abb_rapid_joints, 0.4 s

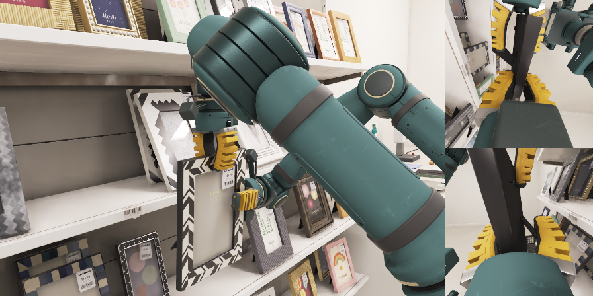R joints 2 42 2 101 79 82 34, 553 10 1170, -6 99 14, 100 5 9, 48. L joints 8 37 53 81 -43 92 -42, 542 47 1244, 0 0 -100, -100 0 0, 11. Torso joints 146. Camera 51 633 1376, 62 -77 -13, -78 -63 -2
T_ROB_R: MoveAbsJ [1.8,41.8,2.0,101.0,79.1,81.9,33.8], vmax, fine, tool0;
T_ROB_R: g_MoveTo 48.0;
T_ROB_L: MoveAbsJ [7.7,36.9,53.1,80.6,-43.2,92.1,-42.1], vmax, fine, tool0;
T_ROB_L: g_MoveTo 11.1;
Set_torso [145.9];

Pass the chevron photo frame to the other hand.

T_ROB_R: MoveAbsJ [1.7,41.6,2.1,101.3,79.3,81.7,33.7], vmax, fine, tool0;
T_ROB_R: g_MoveTo 8.2;
T_ROB_L: MoveAbsJ [7.8,36.7,53.3,80.7,-43.0,91.8,-42.1], vmax, fine, tool0;
T_ROB_L: g_MoveTo 5.2;
